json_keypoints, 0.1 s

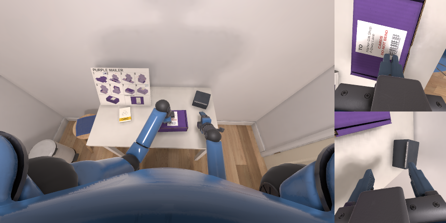R 491 -215 936, 77 4 -64, 64 3 77, 70. L 483 -2 921, 14 -16 -98, -99 -7 -13, 4. Base. Camera 98 1 1699, 50 1 -86, 3 -100 0
{"right": {"points": [398.8, -220.0, 1013.0, 461.9, -216.4, 901.5, 519.8, -213.8, 971.0]}, "left": {"points": [465.9, 17.5, 1038.6, 471.3, -2.7, 919.8, 495.4, -0.8, 923.1]}, "base": [0.0, 0.0, 0.000]}

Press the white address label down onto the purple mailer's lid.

{"right": {"points": [397.9, -219.4, 1013.5, 461.1, -215.9, 902.0, 518.9, -213.2, 971.6]}, "left": {"points": [467.9, 65.4, 1053.3, 453.3, 43.9, 931.9, 517.0, 48.7, 940.4]}}
